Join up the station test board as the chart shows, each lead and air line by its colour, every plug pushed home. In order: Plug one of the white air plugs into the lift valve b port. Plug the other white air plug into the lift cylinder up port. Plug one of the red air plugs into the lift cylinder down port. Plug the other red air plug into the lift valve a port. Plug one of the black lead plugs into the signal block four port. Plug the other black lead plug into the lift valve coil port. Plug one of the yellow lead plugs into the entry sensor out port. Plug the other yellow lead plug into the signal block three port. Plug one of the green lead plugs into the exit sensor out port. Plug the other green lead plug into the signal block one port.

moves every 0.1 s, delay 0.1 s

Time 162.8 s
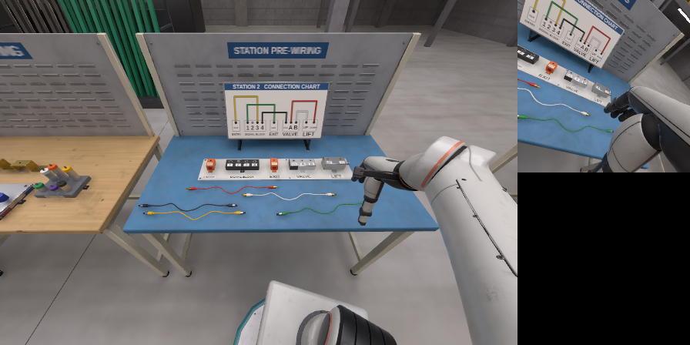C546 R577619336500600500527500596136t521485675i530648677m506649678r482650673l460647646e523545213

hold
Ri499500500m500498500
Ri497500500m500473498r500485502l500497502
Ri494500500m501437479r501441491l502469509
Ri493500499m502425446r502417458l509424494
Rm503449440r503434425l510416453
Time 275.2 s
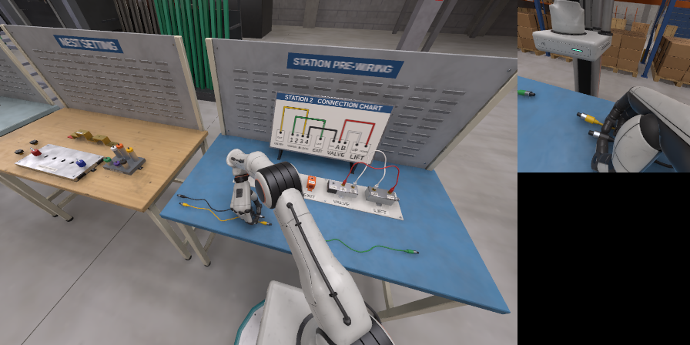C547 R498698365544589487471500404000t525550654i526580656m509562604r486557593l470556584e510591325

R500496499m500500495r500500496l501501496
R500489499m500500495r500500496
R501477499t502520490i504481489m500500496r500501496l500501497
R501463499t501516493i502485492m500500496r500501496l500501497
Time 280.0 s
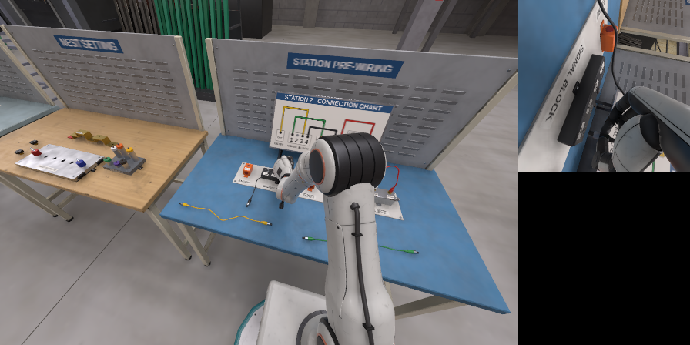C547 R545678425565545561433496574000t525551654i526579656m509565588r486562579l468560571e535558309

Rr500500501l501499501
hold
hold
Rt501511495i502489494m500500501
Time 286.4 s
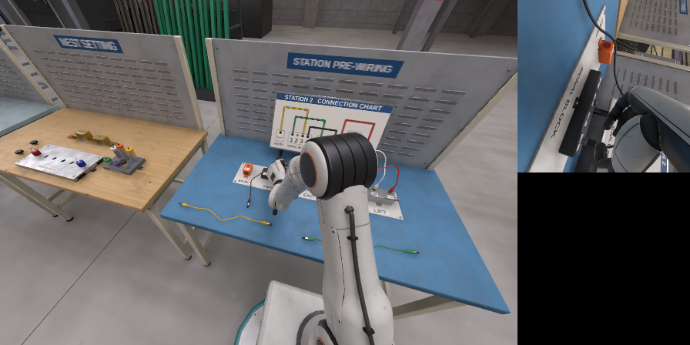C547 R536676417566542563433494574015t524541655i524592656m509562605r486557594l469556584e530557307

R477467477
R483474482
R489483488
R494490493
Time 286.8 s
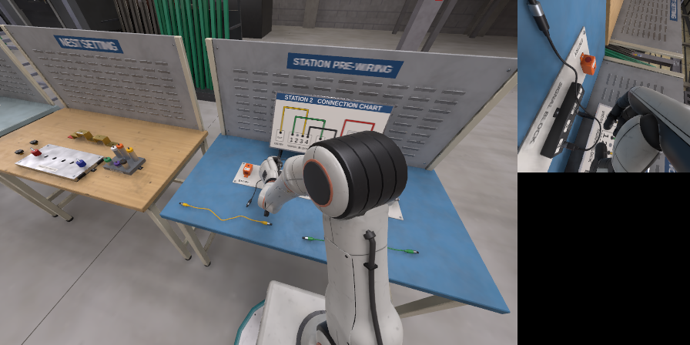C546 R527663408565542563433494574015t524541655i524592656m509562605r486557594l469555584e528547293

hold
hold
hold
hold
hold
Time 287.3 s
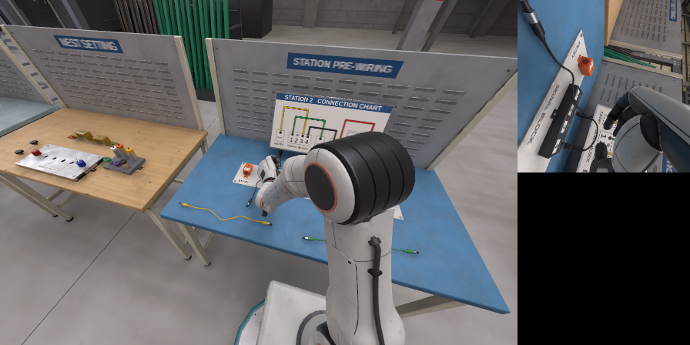C546 R526662407566542562433495574015t524541655i524592656m509562605r486557594l469555584e528546291

R502499499
hold
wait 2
B498503500
B493513500
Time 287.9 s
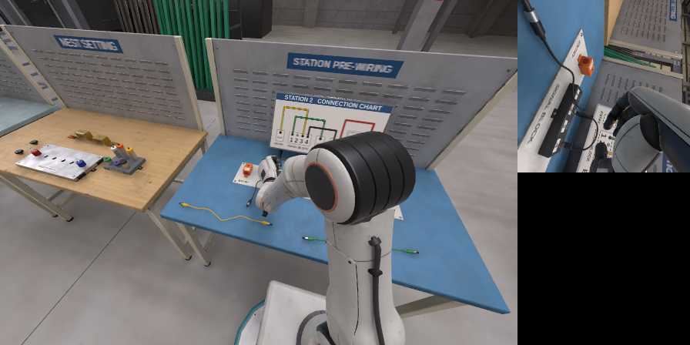C546 R526662407566542562433495574015t524541655i524592656m509562605r486557594l469555584e528546291

R500498498 B486527500
B480540501
B476548501
B475550500
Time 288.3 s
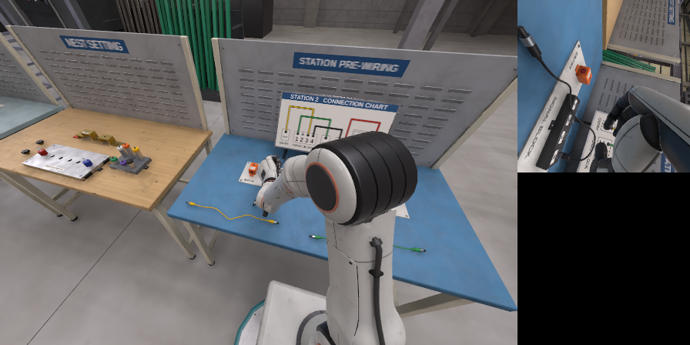C547 R526662407565542563433494574015t524541655i524592656m509562605r486557594l469555584e527546290

B476548500
B479541501
B485529501
B492516500
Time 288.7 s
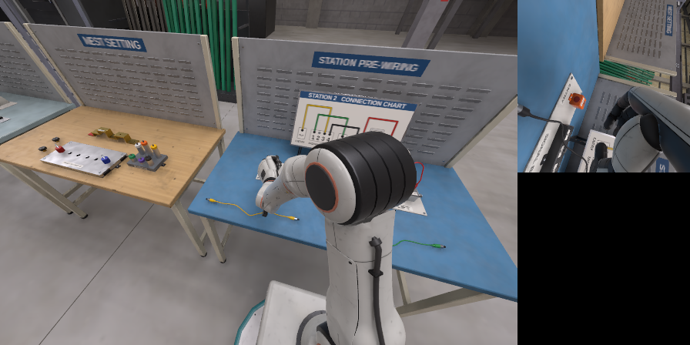C546 R526662407566542562433495574015t524541655i524592656m509562605r486557594l469555584e529546290

hold
hold
hold
hold
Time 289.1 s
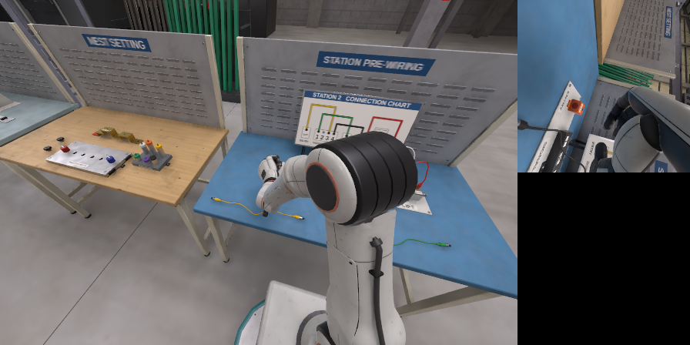C547 R527662407566542562433495574015t524541655i524592656m509562605r486557594l469555584e528546290

hold
hold
hold
R501500498501499502500
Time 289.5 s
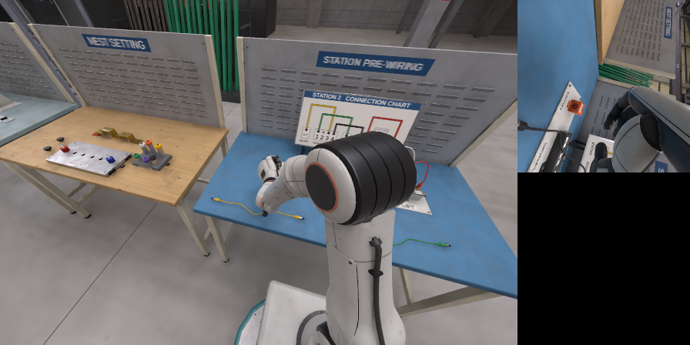C546 R526662407566542562433495574015t524541655i524592656m509562605r486557594l469555584e528546290

R502501497502497505500
R503504496503495510500
R504506495503493516500
R506508495502492522500
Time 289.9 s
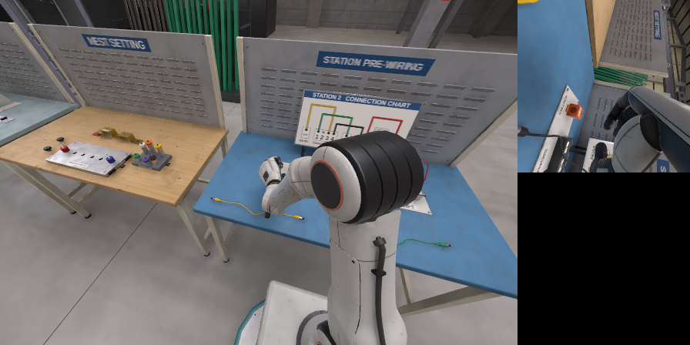C546 R526664406558547567431485570015t524541655i524592656m509562605r486557594l469555584e530546290

R506509495501491525500
R507510494498490528500
R507510494496489529500
R508510495493489529500
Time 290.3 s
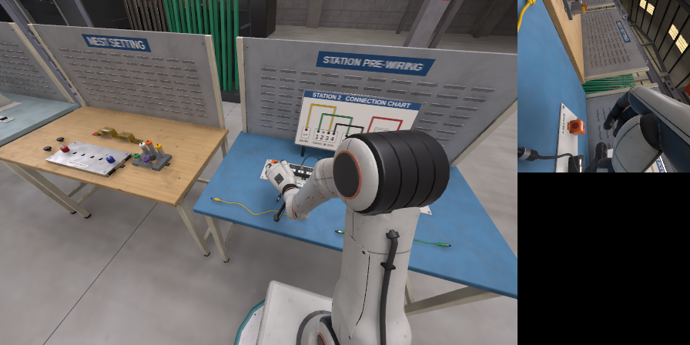C546 R527668405527563573433459561015t524541655i524592656m509562605r486557594l469555584e538546293

R508511496491489529500
R508511497488488529500
R508512497485487528500
R508511498483486525500
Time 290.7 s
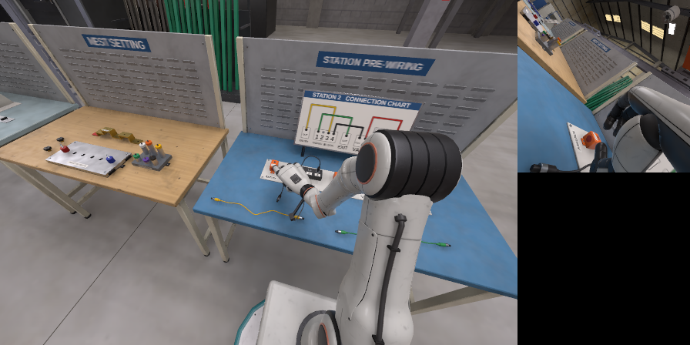C546 R527674403486576563444441558015t524541655i524592656m509562605r486557594l469555584e550550299

R508512498481484522500
R506511499479482517500
R505511500478481512500
R504511501478481505500
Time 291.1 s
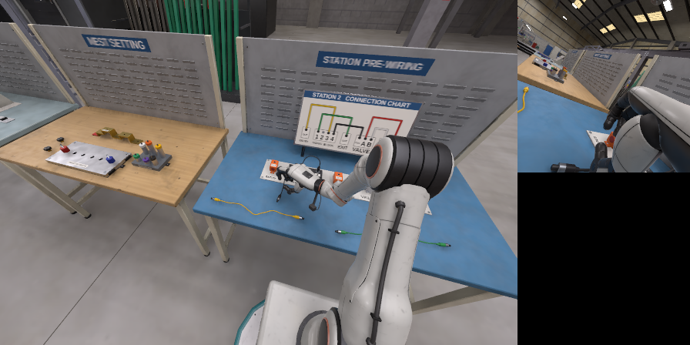C547 R527679401451581532447443562015t524541655i524592656m509562605r486557594l469555584e562560308

R502510501478481500500
R500509501477482494500
R499509501478483489500
R498508501479486485500
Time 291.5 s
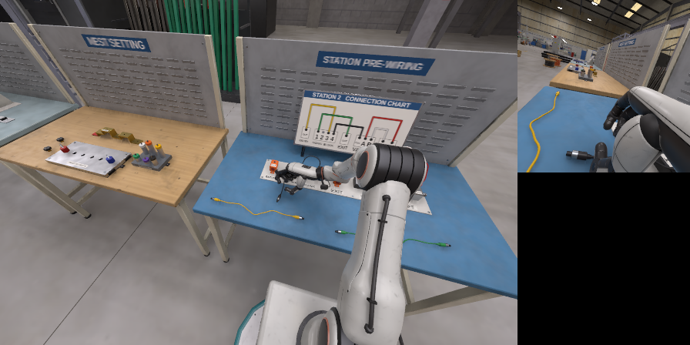C547 R528684400450586489428466561015t524541655i524592656m509562605r486557594l469555584e565571318

R498507501482490483500
R497504500488493485500
R498502499493496490500
R499500499497499495500
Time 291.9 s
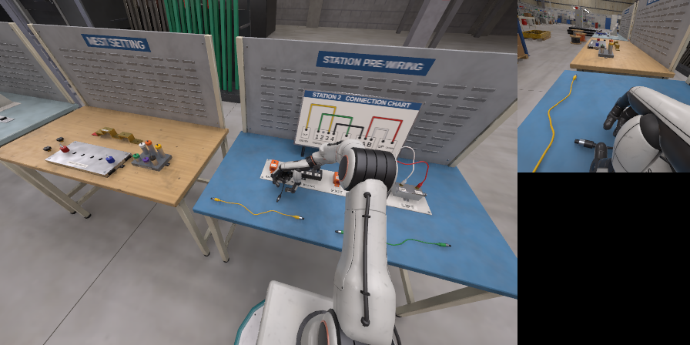C547 R528688398472588462416497554015t524541655i524592656m509562605r486557594l469555584e559578324

hold
hold
hold
hold
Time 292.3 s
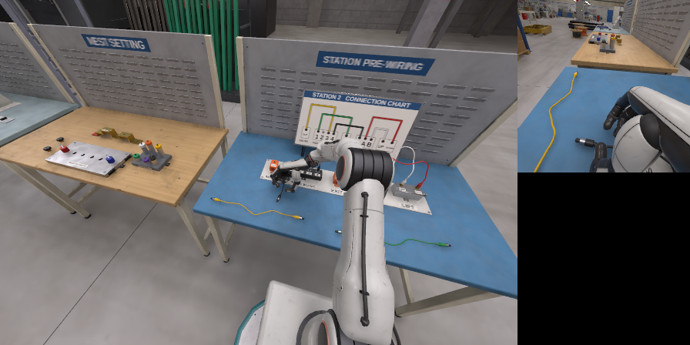C547 R528688399475588460415500553015t524541655i524592656m509562605r486557594l469555584e558579325

hold
hold
R500499498
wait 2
R500499499
hold
R499502497500498500500
R496506492500496500500
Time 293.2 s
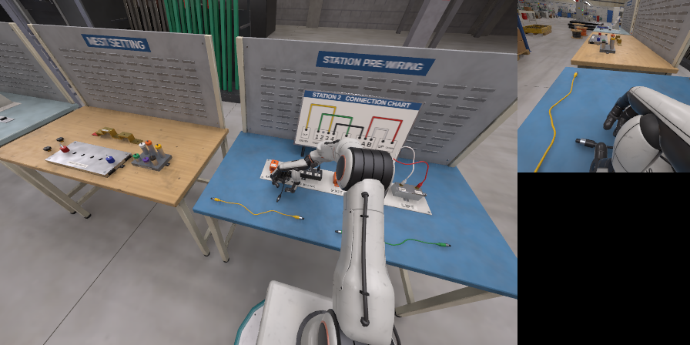C547 R528688398475588460416500554015t524541655i524592656m509562605r486557594l469555584e558578324

R493512487500494500500
R491518483500492500500
R493520485501493500500
R497517491
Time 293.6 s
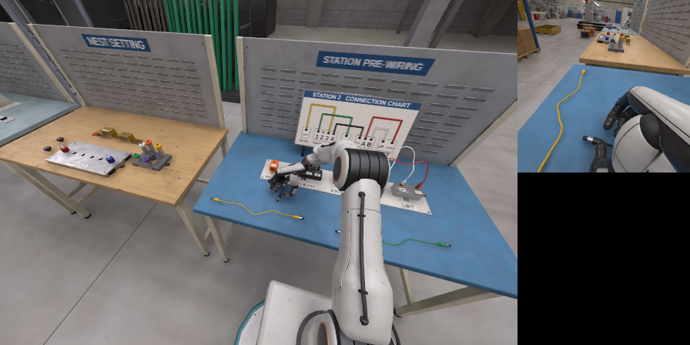C547 R525693394478588458411500546015t524541655i524592656m509562605r486557594l469555584e556580326

R500510497500499500500
hold
hold
Ri500500501
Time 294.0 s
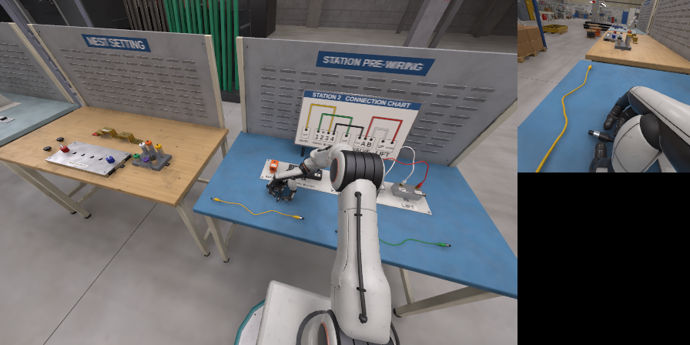C547 R525698392480588458410500543014t525541655i524592656m509562605r486557594l469555584e556582327

Rt499502500i500498501
Rt499505500i500496501
Ri501495500
Ri501495500
Rt500502500i501495500
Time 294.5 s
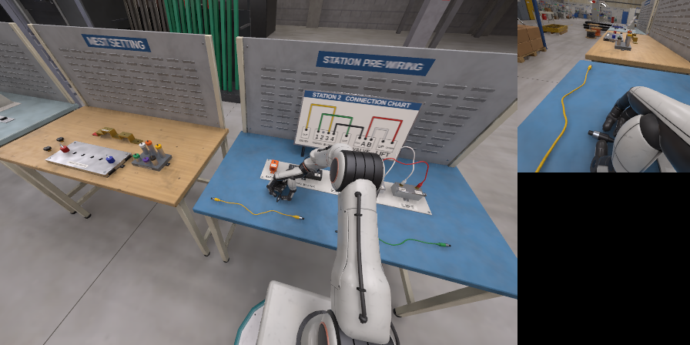C547 R525698392480589458410500543008t525545654i525588656m509562605r486557594l469555584e556582327

Rt500502500i500495500
Rt500502500i500495500
Rt499503500i500495500
Rt499504500i500495500
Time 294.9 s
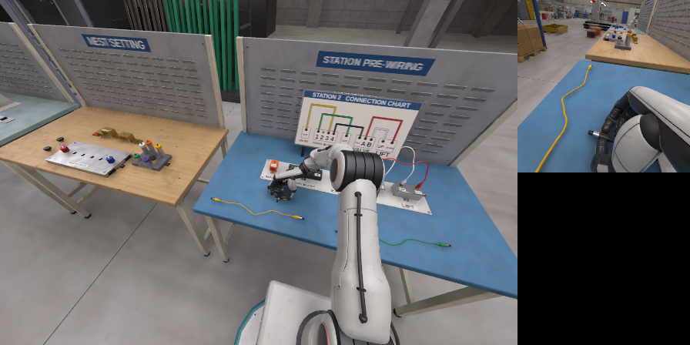C547 R525698392480588458410500543003t525547654i526582657m509562605r486557594l469555584e556582327

Rt500502499i501497498l501500500
Rt501510495i502490494m500500497r500501497l501501497
Rt502518491i504483489m500499495r500500496l501501496
R500498499t502520491i504481489r500500496
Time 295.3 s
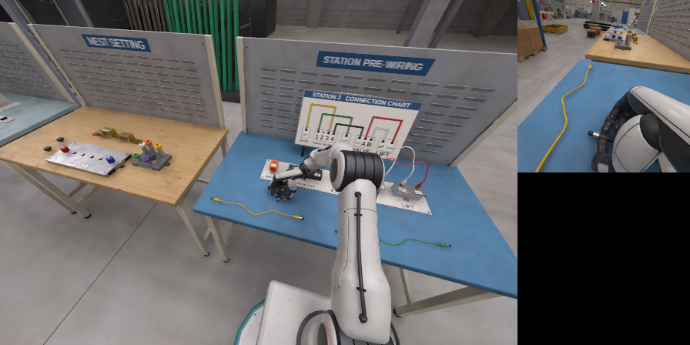C547 R525698392480588458410500543000t525550653i527579656m509562603r486557592l470556582e556582327

R501491499t501515493i500485492m500500495r500500496l501501496
R501482499t501512496i498489495m500500495r500500496
R501469499t502509497i502491496m500500496r500500496l500501497
R503459499501501501500m500500496r499501496l500501497
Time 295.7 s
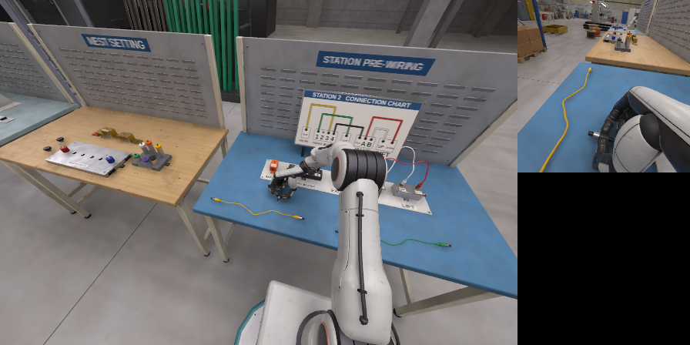C547 R525693392480588458410500543000t524550654i526579656m509561596r486557587l470557578e556580326

R514459500505503504500t501511495i502489494m500500496r499501496l500501497
R528466500511506508500t501513494i502487493m500500496r500501496l500501497
R545477500519511511500t502515493i503485492m500501497r500501497l500501497
R557487500525515512500t503517491i504483490m500502498r500502498
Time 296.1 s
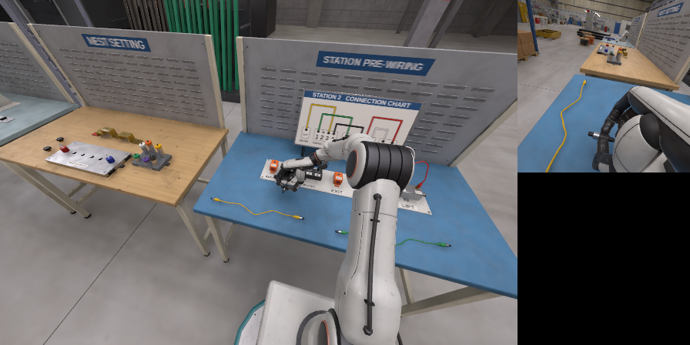C547 R532678393471591471413488548000t524550654i526579656m509561591r486558582l469559574e559570318

R563492500529517508500t503520490i504481489m500502498r499502498
R562494500530519502500t503522489i504480487m500502499r499502499
R560494500529519495500r499502499
R560494501527520490500
